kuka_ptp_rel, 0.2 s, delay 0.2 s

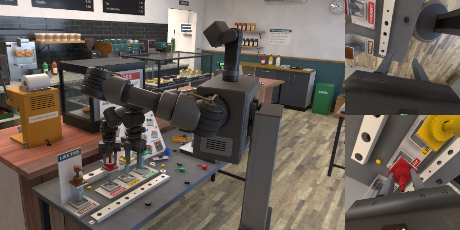R joints 82 -19 -143 24 -56 40 25, 647 -31 158, 0 1 -100, -82 -57 0, 42. L joints 105 15 -116 122 -64 1 -88, 418 121 275, 0 0 -100, -98 21 0, 53. Torso joints 912. Base. Camera -165 1133 856, 36 -89 -29, -92 -38 3

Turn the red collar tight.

R: PTP_REL {A1 -0.23, A2 -0.19, A3 -0.29, A4 -0.47, A5 -0.01, A6 0.04, A7 22.01}
R: GRIP(36.6)
L: PTP_REL {A1 -0.08, A2 0.02, A3 -0.05, A4 -0.02, A5 0.03, A6 -0.10, A7 -0.05}
